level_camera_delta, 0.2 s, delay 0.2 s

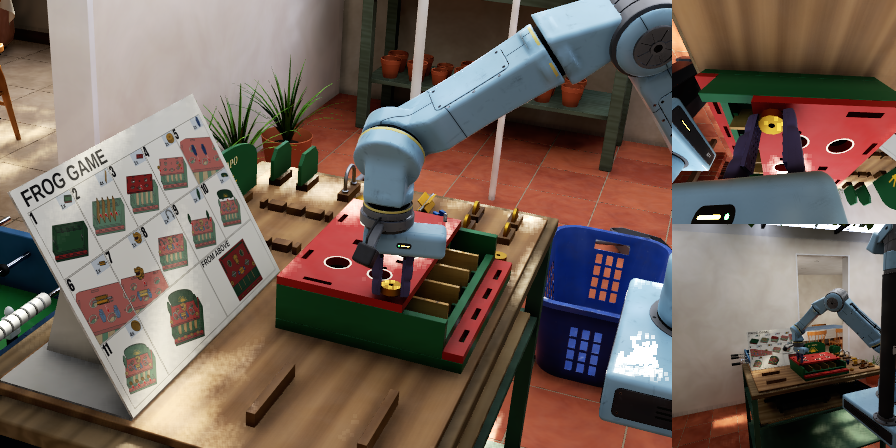R 92 619 1158, 0 100 0, -99 0 11, 25. Camera 730, 2 42 91, 100 -5 0

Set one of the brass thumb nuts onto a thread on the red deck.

R505500511500606501475
